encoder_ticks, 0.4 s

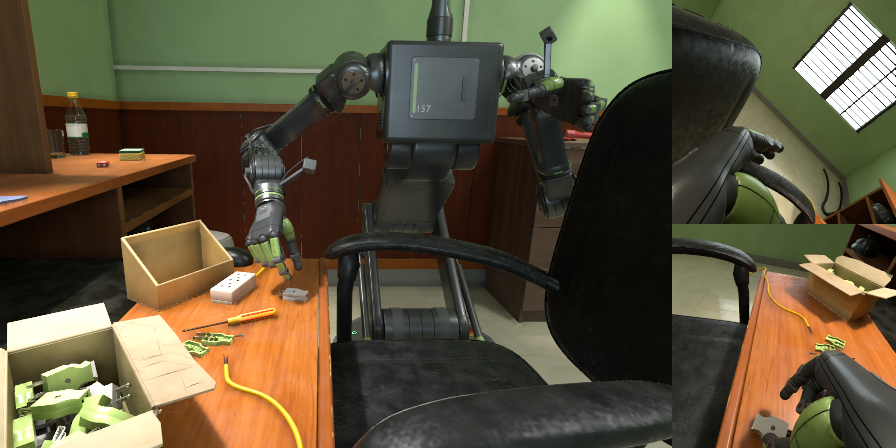R joints -24 50 8 114 47 -45 41, 391 -352 61, 12 40 -91, 95 -31 -1, 24, tips 15 20 124, 15 74 125, 6 44 74, -10 41 65, -21 40 59. L joints 20 13 -25 144 -2 -81 107, 459 70 377, 61 -76 -21, -77 -64 6, 96, tips 15 12 123, 21 -106 124, 4 -106 125, -13 -107 122, -28 -104 102. Torso joints 270. Camera 1155 -299 342, -97 4 -24, 4 100 1
1776,2613,2141,3348,2578,1535,2509,24,15,20,124,15,74,125,6,44,74,-10,41,65,-21,40,59,2277,2197,1766,3681,2021,1127,3263,96,15,12,123,21,-106,124,4,-106,125,-13,-107,122,-28,-104,102,270

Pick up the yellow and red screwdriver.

1776,2619,2148,3357,2583,1525,2515,24,15,19,124,15,73,125,6,44,74,-10,40,65,-21,40,59,2277,2197,1766,3681,2021,1127,3262,96,15,12,123,21,-106,124,4,-106,125,-13,-107,122,-28,-104,102,269
